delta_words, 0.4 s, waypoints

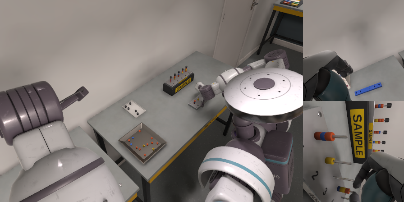R 403 1068 1218, 64 57 52, -64 1 77, 4, tips 24 41 133, 26 76 135, 9 54 92. L -281 455 304, 0 100 0, 83 0 -56, 119, tips 21 14 152, 30 -130 154, 6 -130 154. Base. Camera 1130, -1 70 72, 100 2 0

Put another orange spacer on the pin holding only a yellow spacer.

R left 39 up 26 near 24 tipnear 1 ccw 1 tipleft 2 open 1t500500500i500500500m500500500 L right 0 B500500500
